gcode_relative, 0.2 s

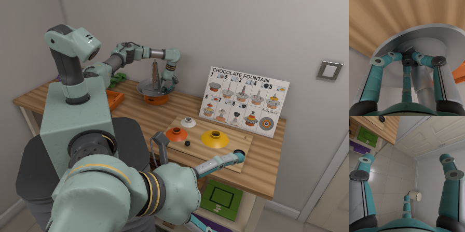R 258 -404 446, 80 19 -57, 46 -81 36, 142, tips 0 -82 147, 71 41 147, -71 41 147. L 462 597 93, -19 17 -97, -74 -68 2, 25, tips 0 21 147, 16 -11 147, -17 -10 147. Camera 103 -636 820, 26 76 -59, 95 -32 0

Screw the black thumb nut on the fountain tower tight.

T2 G91 G1 X0.0 Y0.5 Z-0.5 A-5.3 B3.0 C-22.9 S6.3
T2 M100 (thumb) 0.0 -12.4 -5.7
T2 M100 (index) -12.6 7.5 -8.3
T2 M100 (middle) 12.6 7.0 -8.0
